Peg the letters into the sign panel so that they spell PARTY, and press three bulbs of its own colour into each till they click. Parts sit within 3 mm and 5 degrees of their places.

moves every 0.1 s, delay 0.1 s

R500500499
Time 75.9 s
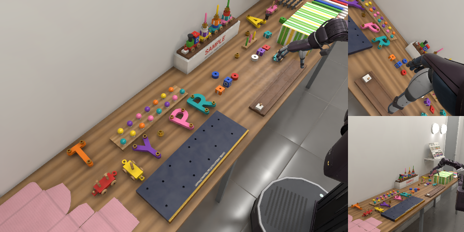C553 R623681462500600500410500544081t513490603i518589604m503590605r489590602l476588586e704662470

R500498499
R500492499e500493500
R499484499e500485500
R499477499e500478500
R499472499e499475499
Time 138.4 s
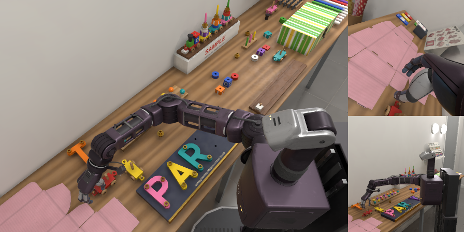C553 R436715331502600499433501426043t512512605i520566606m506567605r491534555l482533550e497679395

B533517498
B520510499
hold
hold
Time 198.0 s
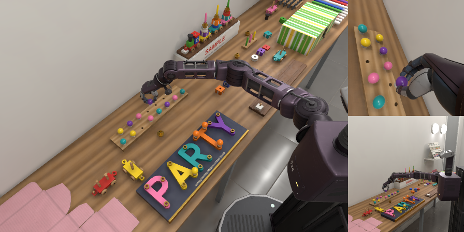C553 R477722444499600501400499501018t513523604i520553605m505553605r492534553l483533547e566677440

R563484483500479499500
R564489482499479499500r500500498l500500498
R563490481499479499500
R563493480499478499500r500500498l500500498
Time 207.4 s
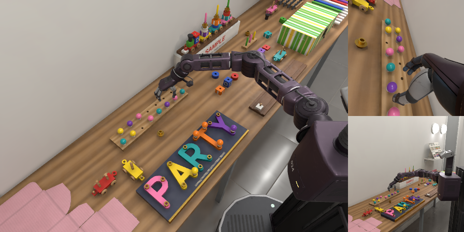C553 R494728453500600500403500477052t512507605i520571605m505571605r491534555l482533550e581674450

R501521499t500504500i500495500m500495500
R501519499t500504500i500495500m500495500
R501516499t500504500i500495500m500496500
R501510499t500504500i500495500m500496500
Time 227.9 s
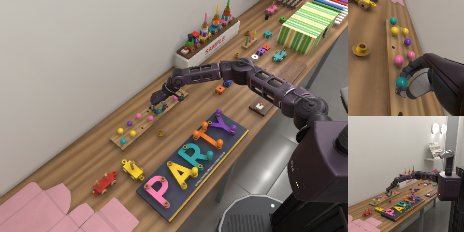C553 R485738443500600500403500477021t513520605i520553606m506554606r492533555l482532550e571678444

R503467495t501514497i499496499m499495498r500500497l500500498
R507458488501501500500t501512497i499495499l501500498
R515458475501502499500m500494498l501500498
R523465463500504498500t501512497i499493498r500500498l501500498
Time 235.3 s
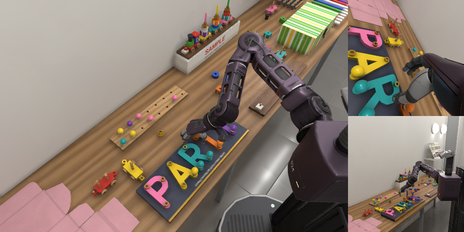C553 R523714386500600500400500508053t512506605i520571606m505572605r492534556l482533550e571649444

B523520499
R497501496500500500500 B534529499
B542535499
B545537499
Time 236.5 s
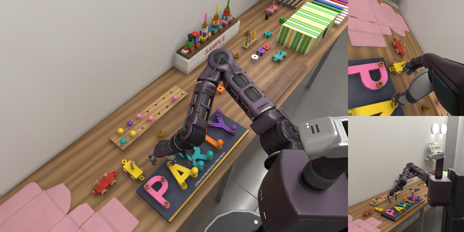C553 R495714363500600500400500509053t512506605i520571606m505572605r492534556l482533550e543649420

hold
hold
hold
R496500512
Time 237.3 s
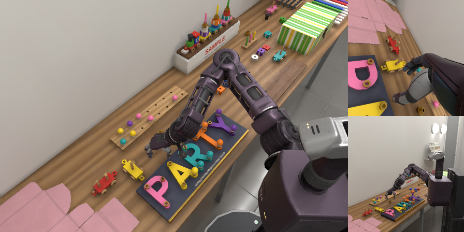C553 R489715373500600500400500509053t512506605i520571606m505572605r492534556l482533550e548652424

R475502560
R475502559
R474503558
R474503559
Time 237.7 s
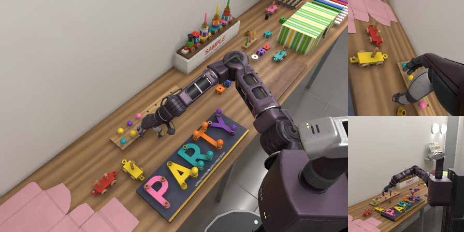C553 R480716395500600499400500509053t512506605i520571606m505572605r492534556l482533550e558658429

R474502559
R475502559e492498497
R475503558
R476509555
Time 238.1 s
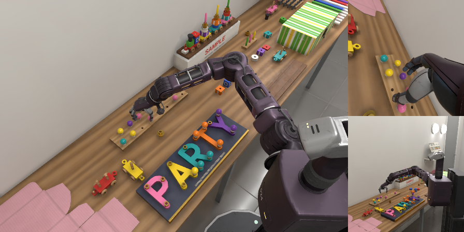C553 R470717418500600499400500509053t512506605i520571606m505572605r492534556l482533550e558659429

R478516549501499500500
R485522534
R492524518
R498518505
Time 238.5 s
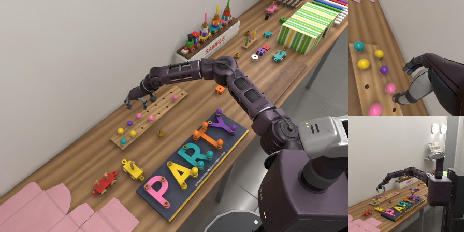C553 R462724435500600499400500508053t512506605i520571606m505572605r492534556l482533550e550662426

hold
hold
hold
hold
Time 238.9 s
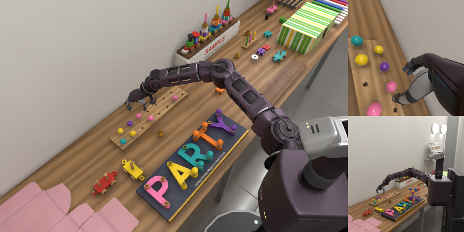C553 R462727436500600500400500508053t512506605i520571606m505572605r492534556l482533550e548664425

R501507498t500504500i500496500m500495500
R501515497
R501521497t500504500m500495500
R500521498t500504500i500495500m500495500
R500519498t500504500i500495500m500495500
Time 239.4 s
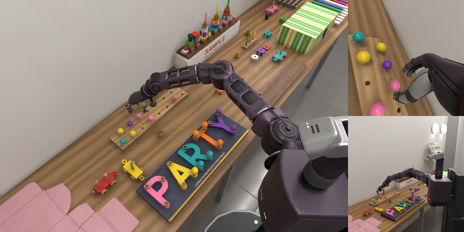C553 R462732435500600500400500508045t513510605i520568606m505567606r492534556l482533550e547666425

R501516498t500504500i500494500m500495500
R501510498t500504500i500493500m500494500
Rt500504500i500493500m500494500
R501499499t500505500i500493500m500494500
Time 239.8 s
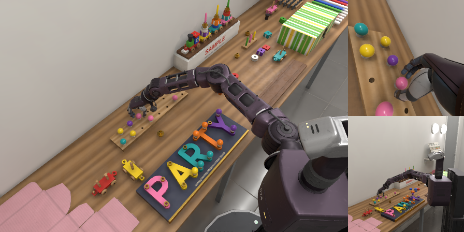C553 R462738435500600500400500508034t513514605i520561606m505560606r492534556l482533550e545669424

Rt500505500i500493500m500494500
Rt500506500i500493500m500494500
Rt500506500i499493500m500494500
Rt500504499i499497499m500498499
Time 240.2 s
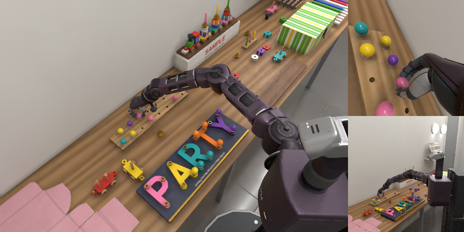C553 R462738435500600500400500508021t513519605i521553606m505553606r492534556l482533550e545669424

R501493499t501510498i499495498m500496498r500500499l500500499
R501482499t501516496i499493497m500494497r500500497l501500498e503489503
R501468497t501517495i498492497m500493497
R502457494t501518495i498490497m500491496l501500498
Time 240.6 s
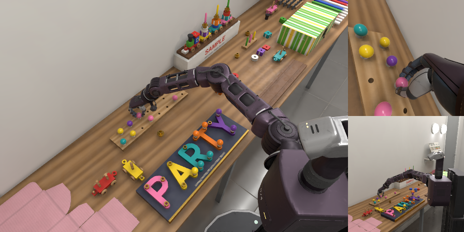C553 R461736435500600500400500508019t513520605i520551606m505552606r492534555l482533549e546667424

R504455485r500500498l500500498
R506459472r500500498l500500498
R508470458
R510482448r500500498l500500498
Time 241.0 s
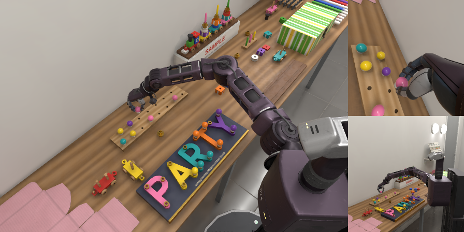C553 R463721430500600500400500508018t513521605i520551606m506552606r492534552l482533547e551660426

R511491442
R512496440
R511498440t502517495r500501498l500501498
R511499440
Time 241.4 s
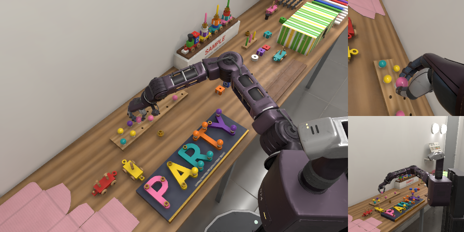C553 R466716410500600500400500508018t513521605i520551606m506552606r492534550l482533545e553657427

R511499439
R512499439
R512499439r500501499l500501499
R511499440
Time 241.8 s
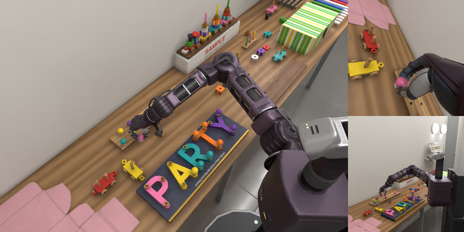C553 R471715388500600500400500508018t513521605i520551606m506552605r492534548l482534543e548656425

R511499440e471493481
R511499440e468491476
R511503442e467491473
R510511446e466496469
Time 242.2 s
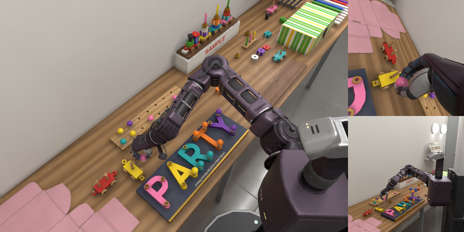C553 R475715366500600500400500508018t513521605i520551606m506552605r492535547l482535542e537654417

R508519458e472502474
R506524475
R503520490
R502512497
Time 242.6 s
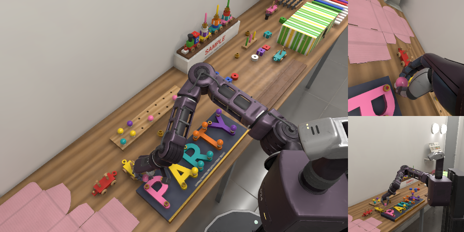C553 R478721349500600500400500508018t513521605i520551606m506552605r492535547l482535542e526654407

hold
hold
hold
R499505499
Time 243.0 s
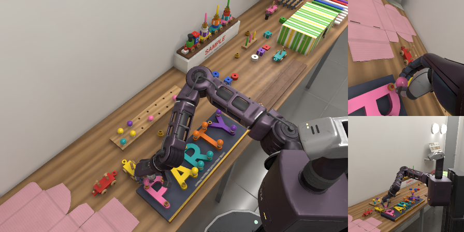C553 R478724349500600500400500508018t513521605i520551606m506552605r492535547l482535542e525656406

R498511499
R499513499
R500510498
R501506499500500501500
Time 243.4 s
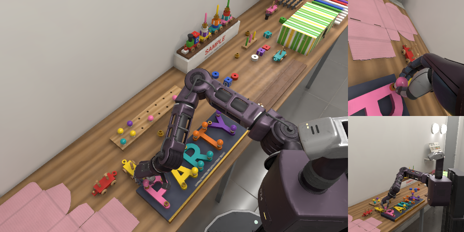C553 R478728349500600500400500508018t513521605i520551606m506552605r492535547l482535542e525658406

hold
hold
hold
R500501499
R500503499
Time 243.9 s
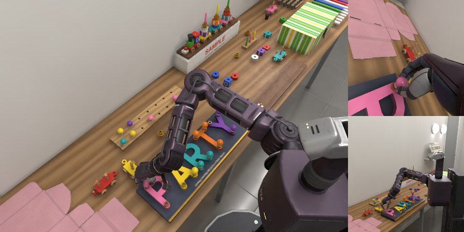C553 R478729349500600500400500508018t513521605i520551606m506552605r492535547l482535542e525659406

R500505499
R501505499
R501504499
R501504499
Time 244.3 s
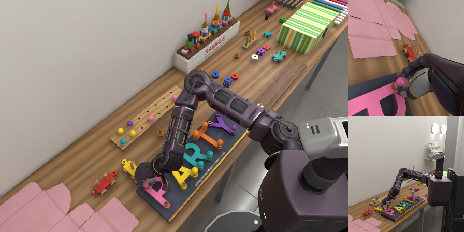C553 R478730349500600500400500508018t513521605i520551606m506552605r492535547l482535542e524660406

hold
R501502499
R501499499
R501496499
R500496499
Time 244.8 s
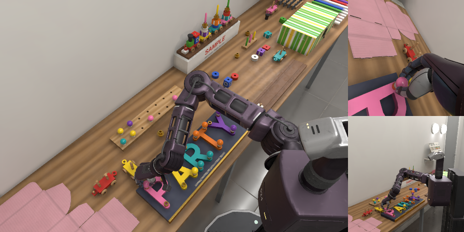C553 R478730349500600500400500508018t513521605i520551606m506552605r492535547l482535542e524660406

R500496499
hold
hold
hold
R501500499t501513497i499493498m499494498
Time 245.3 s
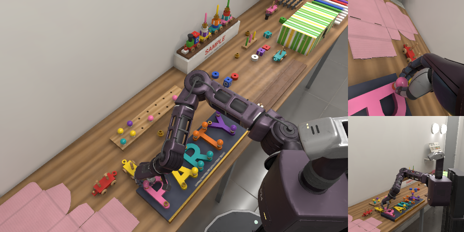C553 R478730349500600500400500508018t513521605i520551606m506552605r492535547l482535542e525660406

R501501499t500505499i500498499m500498499
R501502499t500499500i500501500m500501500
R501499499t500497500i499503500m500503500e499495498
R501488499t500495500i500505500m500505500e501490499
R500476500t500485499i499519499m500518499r500498502l500499503
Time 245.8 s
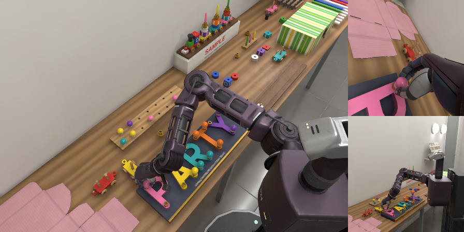C553 R478730349500600500400500508021t513519605i521552606m506553606r492535547l482535542e524660406

R495470510t500487499i500519499m500518499r500499505
R489470523t500493500i499513499m500512500r500499505l501499505
R481479538l500499502
R476490547r500500502l500500501e521495519
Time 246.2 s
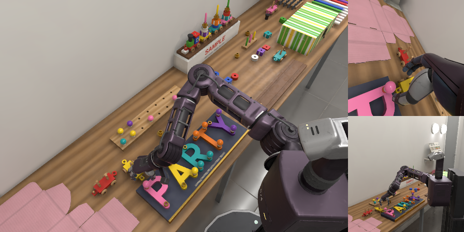C553 R476721352500600500400500508053t513506604i520571605m506571605r492534552l482534546e528654409

R474498551r500500502l500500501
R473499553r500500502l501499503
R473499553r500500502
R473499553l500500501
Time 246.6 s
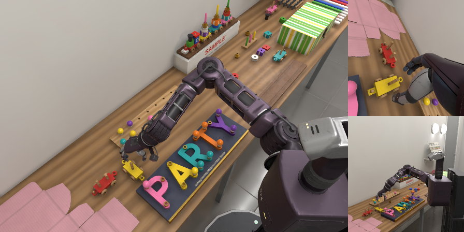C553 R466718371500600500400500508054t513506605i520572605m506572605r492534554l482533548e535654415

R473499552l500500501
R473499552e500504501
R473500553e497503498
R474501552
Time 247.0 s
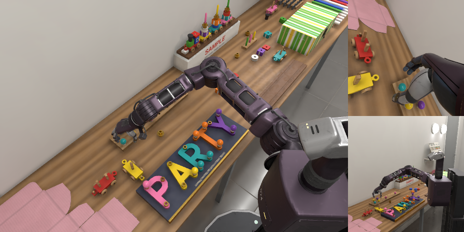C553 R457718388500600499400500508054t513506605i520572605m506572605r492534555l482533550e537656418

R476507549
R478514543
R485521529
R492523515
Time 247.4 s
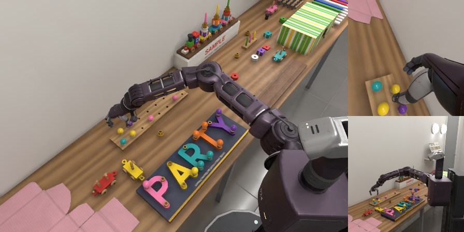C553 R446721410500600499400500508054t513506605i520572605m506572605r492534556l482532550e534660415

R498516504
hold
hold
hold
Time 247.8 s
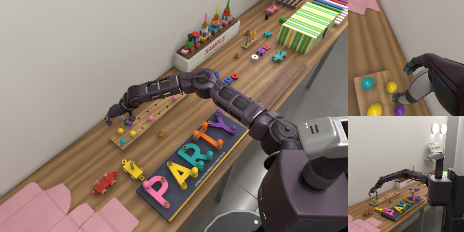C553 R443727414500600500400500508054t513506605i520572605m506572605r492534556l482532550e531665413

hold
R501507498t500504500i500494500m500495500
R501515498
R501521498t500504500i500495500m500495500
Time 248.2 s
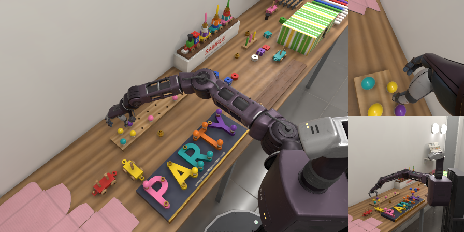C553 R443729414500600500400500508049t513508605i520569605m506569606r492534556l482532550e531665413

R501521499t500504500i500495500m500495500
R501520499t500504500i500495500m500495500
R501516499t500504500i500495500m500494500
R501509499t499504500i500495500m500494500
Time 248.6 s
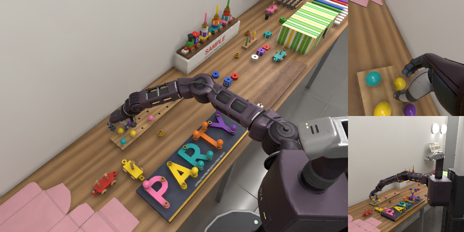C553 R443737414500600500400500508038t513513605i520563605m506563605r492534556l482532550e530669412

Rt499504500i500496500m500494500
Rt500505500i500496500m500494500
Rt500505500i500496500m500494500
Rt500505500i500496500m500494500
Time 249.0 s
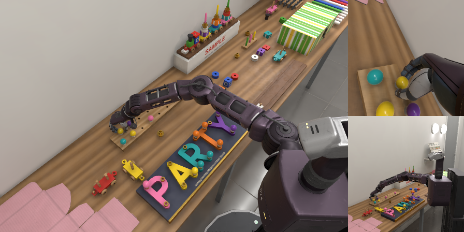C553 R443739414500600500400500508026t513518605i520557605m506555606r492534556l482532550e529671411

Rt500505500i500496500m500494500
Rt500501499i500495500m500499499
Ri500495500
Rt500505499i500499500m499496499
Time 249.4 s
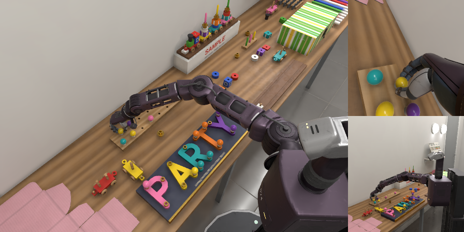C553 R443738414500600500400500508022t513519605i520553606m506553606r492534556l482532550e529671411

Rt501512498i500499499m499493498r500500499l500501499
Rt501515497i499497498m500492498r500500497l501500498
Rt501513497i499495498l501500498
Rl501500498
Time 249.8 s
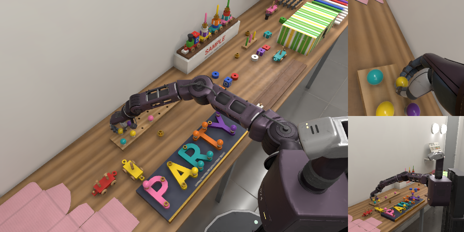C553 R443738414500600500400500508019t513521604i520553605m506552606r492534554l483533549e529671411

Rm499492497r500500498l500500498
Rr500500498l500500498
R502492499
R502480499t500512498r500500498l500500498e502487504
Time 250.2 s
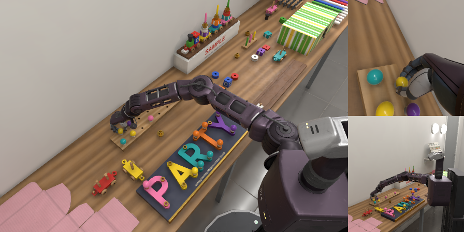C553 R443738414500600500400500508019t513521604i520553605m505552606r492534551l483533546e529671411

R503465498e507478508
R506454495500498500500r500500498l500500498e510475510
R515453489500494499500e518475515
R527460480500489499500e527477520
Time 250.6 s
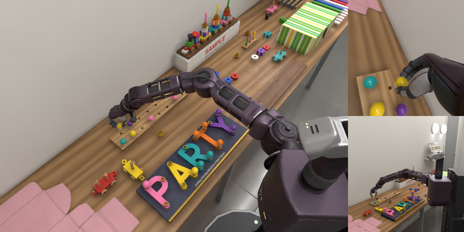C553 R444725413499600500400499506019t513521605i520553605m505552606r492534549l482533544e532664414

R538471472500485500500t500514496i499494498m500491496r499501499l500501499
R546484466500481500500t500516495
R550493463500479500500i499493498m500490496
R551498461500478499500r500501499l500501499
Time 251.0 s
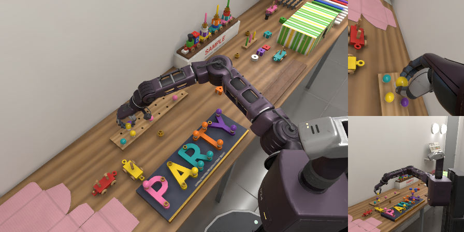C553 R459716403499600501401499486018t513521605i520552605m505552606r491534548l482534543e543657422

R551498461499478499500
R552499461499477499500r500501499
R552499461499477499500
R552499461500477499500
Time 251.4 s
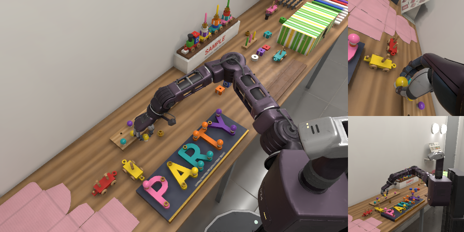C553 R478715389499600500409499459018t513521605i520552605m506552606r492535547l482535543e556659429

R550503462500478499500e521503506
R546511464500480499500
R537519471499484499500
R523525482499490499500
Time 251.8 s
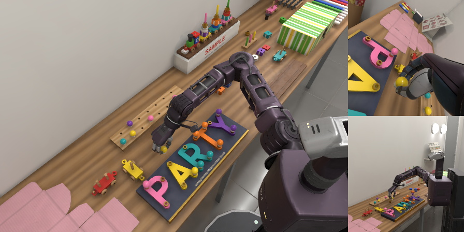C553 R496717376499600501423500436018t513521605i520552605m506552606r492535547l482535543e564661431

R511523492
Rt499512497i499496499m500493497r500501500
R501504498
hold
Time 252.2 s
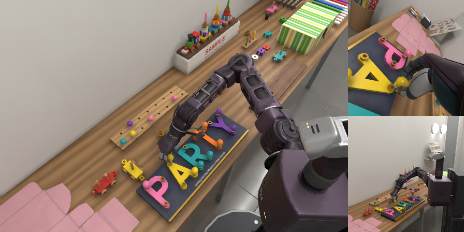C553 R500724373500600500427500432019t513521605i520552605m506552606r492536547l482535542e565663432

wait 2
R500500499
R499500499
R499501499
hold
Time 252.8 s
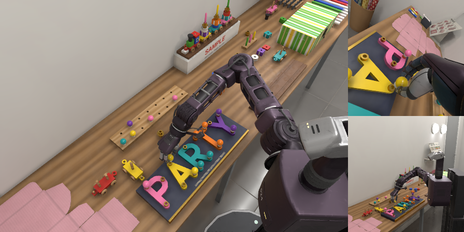C553 R500724373500600500427500432019t513521605i520553605m506552606r492536547l482535542e565663432

hold
hold
R500505499501500503500
R501510499502500505500
R501513499
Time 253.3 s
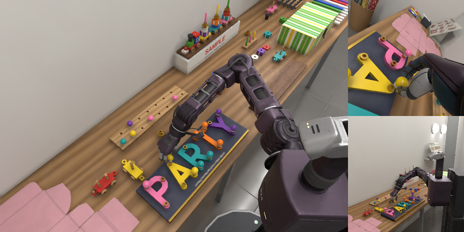C553 R499725373499600500427499432019t513521605i520553605m506552606r492536547l482535542e564663431

R502511499
R501507498
hold
hold
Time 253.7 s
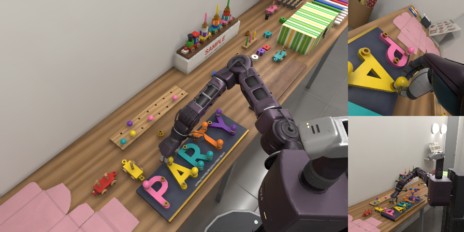C553 R500729373496600501427498432019t513521605i520553605m506552606r492536547l482535542e564665432

R500499499
hold
R500501499
R500503499
R500505499
R500505499
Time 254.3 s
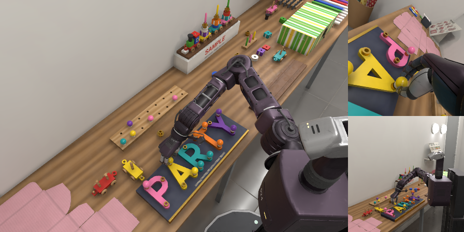C553 R500730373496600501427498432019t513521605i520553605m506552606r492536547l482535542e564665431

R500505499
R500505499t501513497i499495498m499491496
Rt501515496i499494498
Rt501517496m499491496
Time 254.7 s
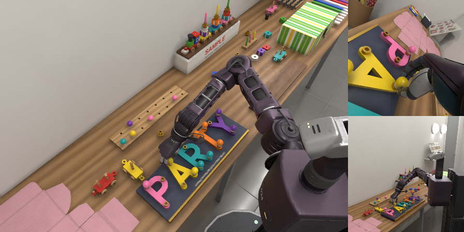C553 R500731373495600501427497432019t512521605i520552605m506552606r492536547l482535542e564665431

R501501500
R501498500
R500496500
hold
R500497499t501511497i499496499m500492497
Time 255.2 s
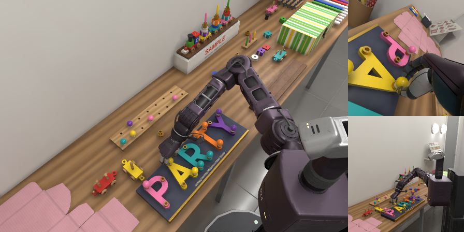C553 R500730373496600501427498432018t512521605i520552605m505552606r492536547l482535542e564665431

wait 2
Rt501512497m499493497
hold
R500500499t501509498i499496499m499494498
R500501499t500503500i500499500m500498500
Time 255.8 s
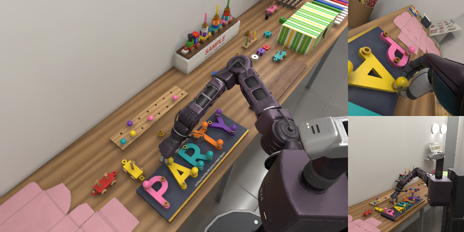C553 R500730373496600501427498432019t513521605i520553605m505552606r492536547l482535542e564665431

R500502499t500499500i500501500m501501500
Rt500497500i500503500m501503500
R501499499t500495500i500505500m501505500
R501487499t500485500i500517500m500517499r500498502l500499501
